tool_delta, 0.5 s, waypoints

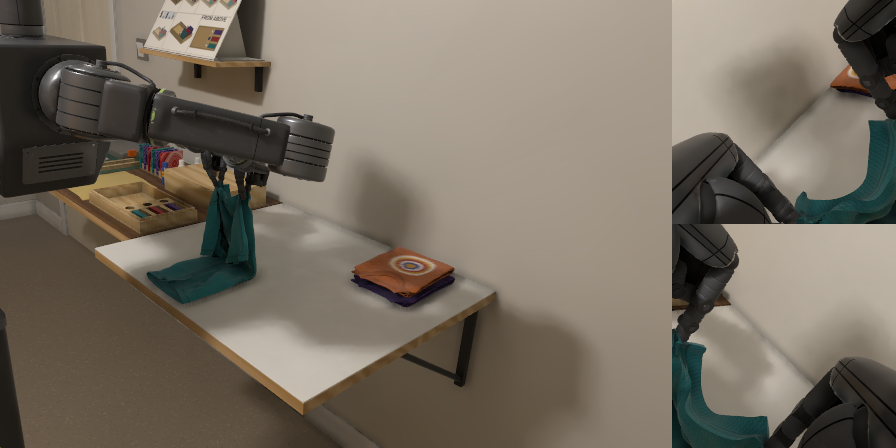R -179 398 1221, -6 98 17, 48 -12 87, 0, tips 13 29 105, 14 42 105, 5 38 53, -9 36 47, -18 36 43. L -260 399 1303, 17 98 -6, -86 12 -50, 0, tips 13 -32 105, 14 -44 106, 5 -38 53, -9 -36 47, -18 -35 43. Base. Camera 1385, 2 35 94, 100 -7 0

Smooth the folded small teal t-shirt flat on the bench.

R508497504508500500500t502522491i504479489m500500500r500499500l500500500 L502505503492500500500t502475489i505524488m500500500r500500500l501501501
